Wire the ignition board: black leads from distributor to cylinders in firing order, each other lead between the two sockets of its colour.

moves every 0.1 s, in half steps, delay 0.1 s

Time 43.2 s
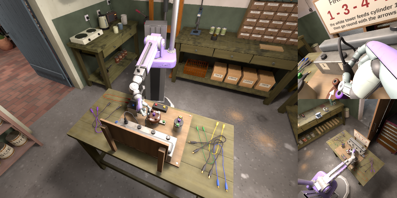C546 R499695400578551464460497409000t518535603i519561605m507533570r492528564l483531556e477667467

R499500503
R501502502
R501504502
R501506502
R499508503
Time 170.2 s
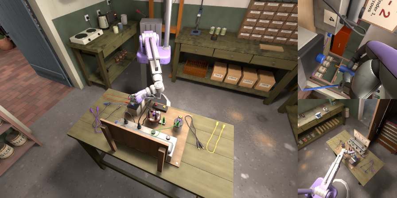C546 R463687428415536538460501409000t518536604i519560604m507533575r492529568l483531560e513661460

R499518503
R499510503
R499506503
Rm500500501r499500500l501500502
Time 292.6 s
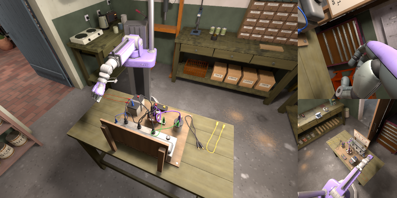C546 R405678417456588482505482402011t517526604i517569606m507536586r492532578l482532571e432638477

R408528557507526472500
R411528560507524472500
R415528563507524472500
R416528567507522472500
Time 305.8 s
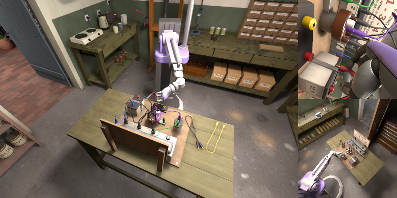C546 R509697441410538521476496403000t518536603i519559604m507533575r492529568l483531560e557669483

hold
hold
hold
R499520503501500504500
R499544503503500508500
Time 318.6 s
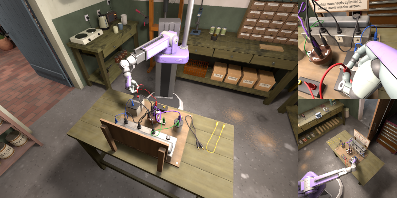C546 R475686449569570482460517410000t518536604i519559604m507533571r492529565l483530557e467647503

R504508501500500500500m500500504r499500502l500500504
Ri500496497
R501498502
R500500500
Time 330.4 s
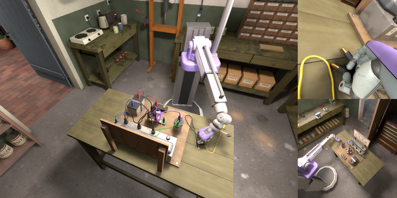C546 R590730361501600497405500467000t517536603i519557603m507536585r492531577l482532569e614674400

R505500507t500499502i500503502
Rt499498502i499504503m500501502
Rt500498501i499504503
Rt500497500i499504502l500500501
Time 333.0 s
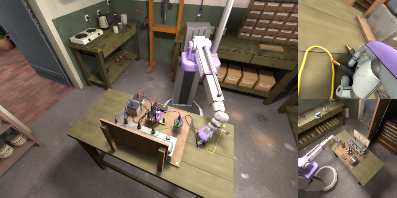C546 R590733363501600497412499453007t517529604i518566605m507536586r492531578l482532570e612677405

Rt500502500i500495499
Rt500502500i500495499
Rt500499499i500498499
Rt501505497i501495497m500499497r500499497l501500498
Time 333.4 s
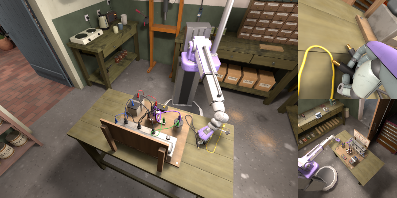C546 R590733363501600497412500453001t517532604i518561604m507536586r492531578l482532570e612677405

Rt501510494i502491494m500498496r500499496l501499496
Rt501511495i502490494m500498496r500499496l502499496
R498494501t501512495i502488494m500498496r500499496l502499496
R498482501i503488493m500498496r500499496l502500496
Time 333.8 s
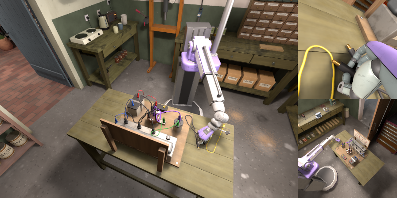C546 R590733363501600497412500453000t518534603i519560603m507535583r492530575l483531567e612677405

R499468503m500499496r500499496l501499496
R499462503m500499496r500499496l501499496
R501464502t501512493m500499496r500499496l500499496
R501476502m500499496r500499496
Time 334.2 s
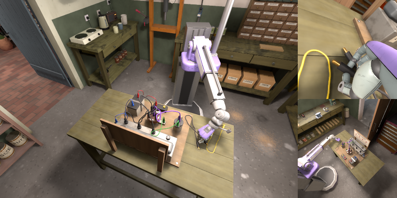C546 R590728363501600497412500453000t518534604i519560604m507533578r492529571l484530561e612672405

Rm500499496r500499496l500501498
R498496501
Rm500500497r500500497l500501499
hold
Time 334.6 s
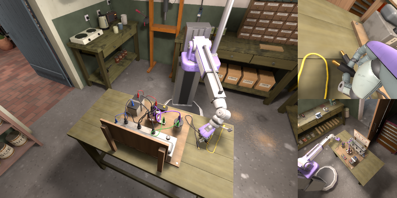C546 R590725362501600497412500453000t518535604i519560604m507532573r492528566l483531557e612670405

hold
R498476501499500503500m500501498r500501498
R497450497498504507500
R497428491493510517500
R495416485490514525500
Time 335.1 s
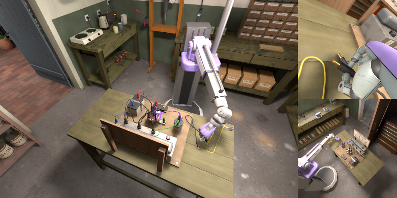C546 R590720362499600496411497454000t518535604i519560604m507533570r492529565l483531557e613666405

R495412485487516528500
R495412485485518529500
R496414482483520529500
R494418483481518530500
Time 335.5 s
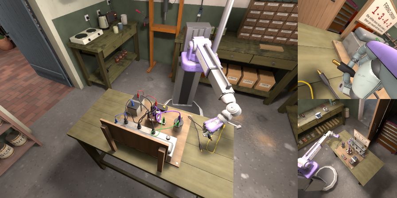C546 R588702358478597489409476466000t518535604i519560604m507533570r492529564l483531557e621657402

R495420485481518530500
R495422485480518528500
R495424485478518527500
R495424485478518527500
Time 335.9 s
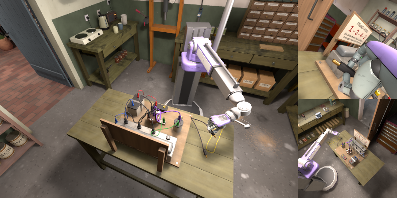C546 R587684354457588480413453483000t518534604i519560604m507533570r492529564l483531557e628651397

R495422487478516529500
R493418487477516530500
R492410490477514530500
R493404492480512528500
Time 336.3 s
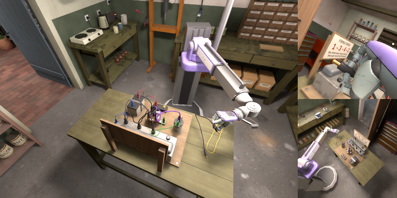C546 R585667350437573473424435503000t518534604i519560604m507533570r492529564l483531557e633647392

R494396494482512528500
R495392498486510526500
R494392502493506522500
R494392508499504520500
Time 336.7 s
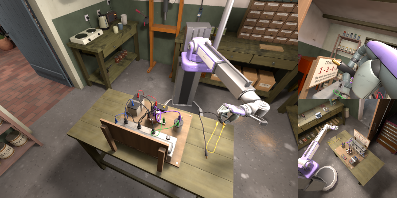C546 R583641349421554471440422518000t518534604i519560604m507533570r492529564l483531557e635636386

R495392515505504515500
R496390518514500510500
R496390525522496507500
R496394529527494505500
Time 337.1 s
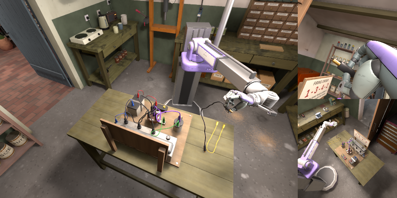C546 R583621351416548475447416515000t518534604i519560604m507533570r492529564l483531557e635623388

R496404531533492503500
R497412533535490502500
R498420535535488502500
R498428535536488504500
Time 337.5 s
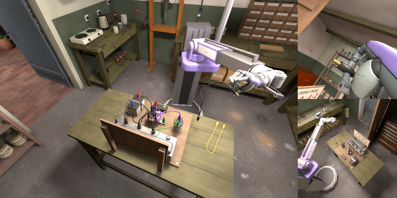C546 R582600357416552482449414491000t518534604i519560604m507533570r492529564l483531557e634603397

R494436536534488507500t500512492i502488494r499500498
R490444538534490507500
R486456543535494509500
R482478545536498511500
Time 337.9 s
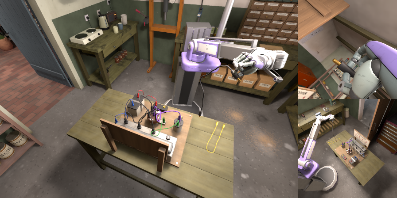C546 R582586365416553489454419464000t518535604i519560604m507533570r492529564l483531557e632589407

R474512545534506511500
R467544546531514508500
R463572539524520506500
R461590533517524507500
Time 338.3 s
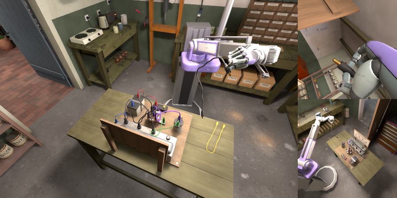C546 R577588375412547505458427446000t518535604i519560605m507533570r492529564l483531557e628591414

R459596529515524505500
R458596530515522505500
R450594533517516507500
R446590532521512505500
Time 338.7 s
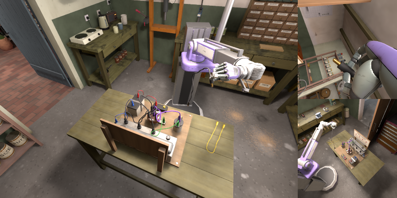C546 R568608382412541525452431445000t518535604i519560605m507533570r492529564l483531557e623610412

R442586533525510504500
R438582535529506503500
R432578537530502502500
R431576538532500501500
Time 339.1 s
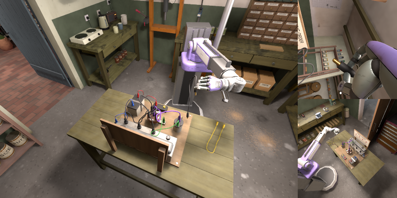C546 R556627389413531538451440437000t518535604i519560605m507533570r492529564l483531557e613628416

R429572538536496500500
R426570537537494497500
R424568538537494495500
R422566538537492495500
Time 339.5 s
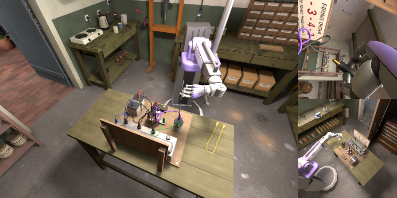C546 R540643397412519543453458422000t518535604i519560605m507533570r492529564l483531557e600641424

R424564538535492496500i503487492
R422568538534492494500
R424568538532494495500
R430566536530494494500
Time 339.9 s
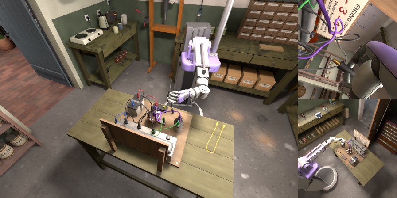C546 R523658405410510542457483412000t518535604i519560605m507533570r492529564l483531557e586652434

R450558526520496495500
R470550517508498497500
R487528507
hold
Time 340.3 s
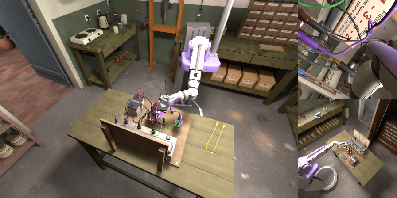C546 R512671411409506541459497409000t518535604i519560605m507533570r492529564l483531557e577661439

hold
R501498502
hold
hold
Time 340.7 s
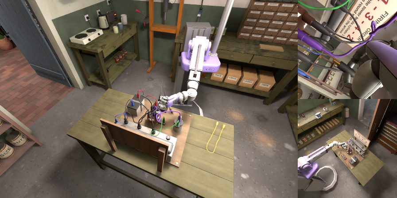C546 R512672411409506541459497409000t518535604i519560605m507533570r492529564l483531557e576661439

hold
hold
hold
hold
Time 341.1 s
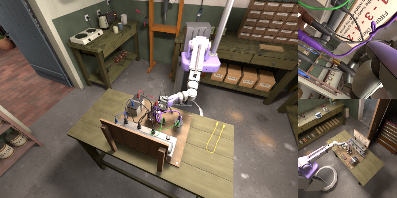C546 R512672411409506541459497409000t518535604i519560605m507533570r492529564l483531557e576661439

R503520501502500499500
R503542501503500497500
R500560500505500496500
R500566500505500496500
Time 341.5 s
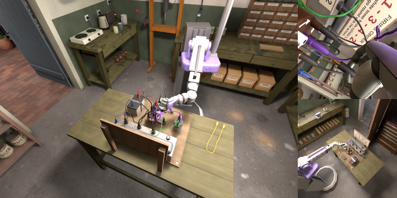C546 R512678411409507541459499409000t518535604i519560605m507533570r492529564l483531557e577665439

R500562500505500496500
R501552502
R501528502
R501508502
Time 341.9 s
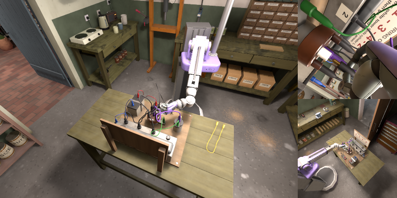C546 R512691411409507541459503409000t518535604i519560605m507533570r492529564l483531557e576675438

hold
hold
hold
hold
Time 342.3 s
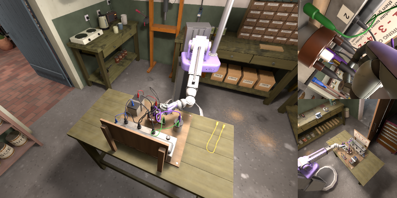C546 R512691411409507541459502409000t518535604i519560605m507533570r492529564l483531557e576676438

hold
hold
hold
hold
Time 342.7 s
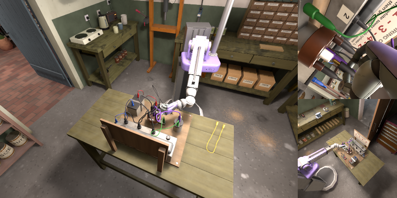C546 R512691411409507541459502409000t518535604i519560605m507533570r492529564l483531557e576676438

R498500501501500502500
R498502501502500506500
R499504503
R501506502t499511493
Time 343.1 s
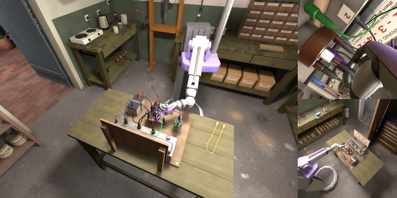C546 R512692410409505541459502409000t518535604i519560605m507533570r492529564l483531557e576677438

R501508502
R500510500
hold
R499502503
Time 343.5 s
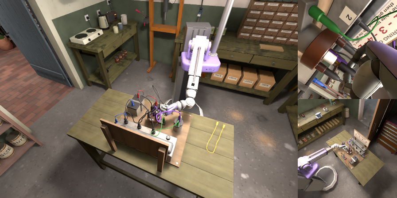C546 R512694410409504541459502409000t517535604i519560605m507533570r492529564l483531557e576679438

hold
hold
hold
R499502503t500512492i503485490
R497506503t501514491i504483489
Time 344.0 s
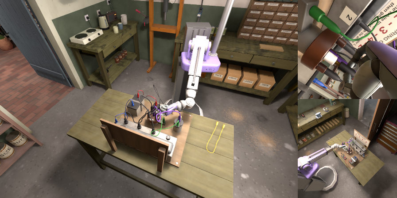C546 R512694410409504541459502409000t517535604i519560605m507533570r492529564l483531557e576679438

R497510503
R499512503
R499510503
R499512504
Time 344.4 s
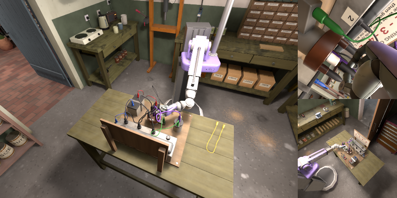C546 R512695411409504541459502409000t517535604i519560605m507533570r492529564l483531557e576680438

R499516504
R499518503
R499518503
R499518504
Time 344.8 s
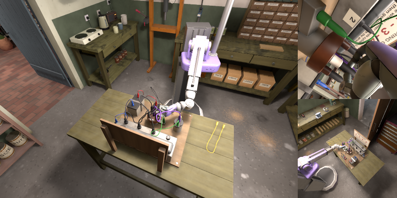C546 R512697411409504541459502409000t516536603i518560605m507533570r492529564l483531557e576682438

Rt504515491i504482487
R499514503
hold
hold
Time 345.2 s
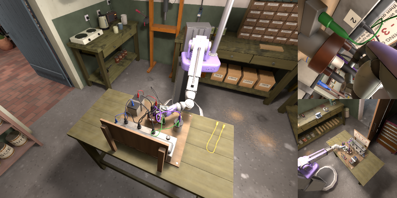C546 R512698411409505541459501409000t514536603i518561605m507533570r492529564l483531557e576682438

hold
R499504503
R501496502t505515492r500500499
R501496502t504510494i503487491m500500503r500500502l501500503
R501498502501498502500t501500499i500498498m500502510r500499506l500500505
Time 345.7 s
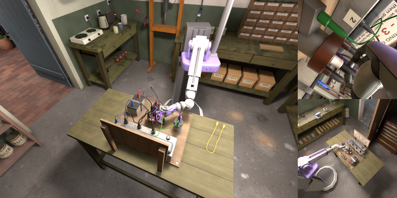C546 R512697411409505541459502409000t516536603i519561605m507533570r492529564l483531557e576681438

Rt501494501i499506500m499503514r499501509l500500510
Rt501493501i499507500m500502508l499501511
Rt501492502i499507500m500501503r500501504
Rt501496500i500503500m500501503r500501503l500502505
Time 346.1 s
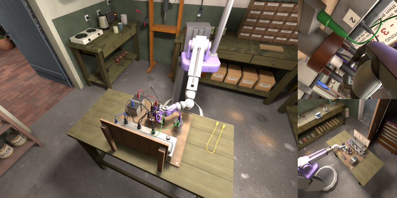C546 R512697411409504540460502409005t517531604i518566605m506535582r491529573l482531566e576682438

Rr500501502
R503498501t500499499i500501500r500501502
R517488494t499495500i499504500m500501502r500501501
R533478486499502498500t499494501i499506500m500501502
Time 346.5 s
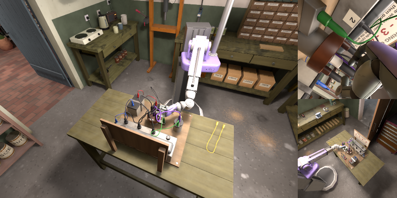C546 R512697411409504540460502409011t518527604i518569605m507536585r492531577l482532570e576682438

R540480488495504487500
R536486494493504475500
R527494503491506469500
R518500508490506465500
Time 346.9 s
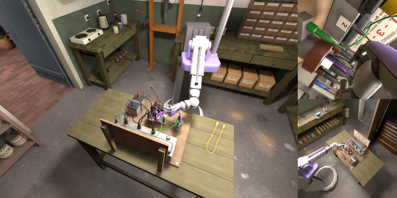C546 R520694408410514542458503409020t517521605i517575605m507537587r492531578l482533570e582674436

R513504512489506464500
R510506516488506466500
R511508519487506464500
R512510521487506464500
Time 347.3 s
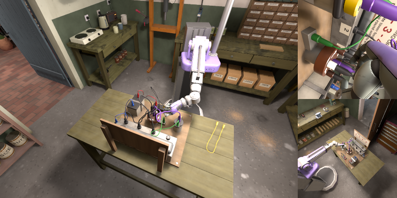C546 R524695410419540544455507411020t517521605i517575605m507537587r492531578l482533570e582665438

R509510520488508466500
R509512520488508466500
R507510519487506464500
R507510519489506464500
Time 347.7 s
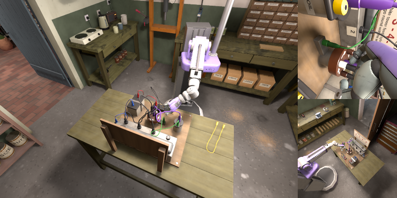C546 R527699415435563543453511412020t517521605i517575605m507537587r492531578l482533570e578657442

R504512518489508464500
R504512518490508465500t500502499i500498500
R502512518487506464500t500505499i500495500
R502512516487506464500
